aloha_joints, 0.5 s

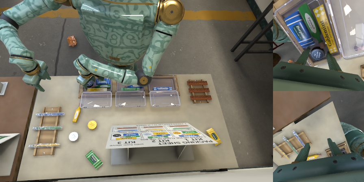R joints 52 59 -49 121 116 -126 7, 396 -291 132, 1 0 -100, -100 0 -1, 60. L joints 48 -6 -79 94 87 -124 20, 289 -118 21, -3 -8 -100, 92 -38 0, 55. Torso joints 354. Base. Camera 703 200 883, -45 -4 -89, -21 98 6
[0.834, -0.101, -1.381, 1.638, 1.513, -2.171, 0.346, 0.50, 0.902, 1.038, -0.863, 2.120, 2.024, -2.192, 0.115, 0.55, 0.354, 0.000, 0.000, 0.000]

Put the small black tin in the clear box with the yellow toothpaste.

[0.907, -0.138, -1.420, 1.640, 1.623, -2.265, 0.474, 0.45, 0.902, 1.038, -0.863, 2.121, 2.024, -2.192, 0.114, 0.55, 0.354, 0.000, 0.000, 0.000]
